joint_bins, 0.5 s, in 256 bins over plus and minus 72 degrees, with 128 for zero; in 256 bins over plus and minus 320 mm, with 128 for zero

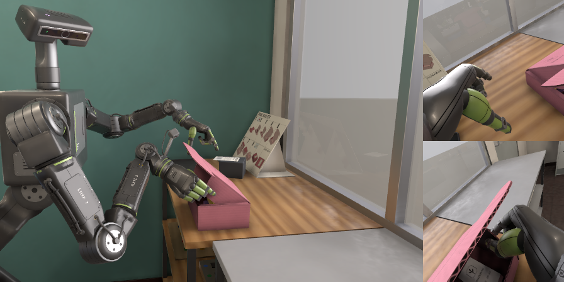R joints 24 7 -50 121 -43 -112 124, 475 -100 113, 81 14 -57, 18 -98 1, 0, tips 16 39 124, 17 52 125, 6 45 62, -10 43 56, -22 41 51. L joints 41 64 -28 108 77 -60 23, 513 275 165, 9 -36 -93, -96 21 -17, 67, tips 15 9 124, 15 -103 125, 6 -43 74, -10 -40 66, -21 -39 60. Torso joints 349. Base. Camera 283 -1086 444, 19 97 -17, 98 -19 2

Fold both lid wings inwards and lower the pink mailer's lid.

128 128 128 128 128 128 128 0 127 128 128 128 128 128 128 128 128 128 128 128 128 128 128 148 110 123 98 158 98 46 179 128 128 128 128 128 128 128 128 128 128 128 128 128 128 128 128 128 128 128
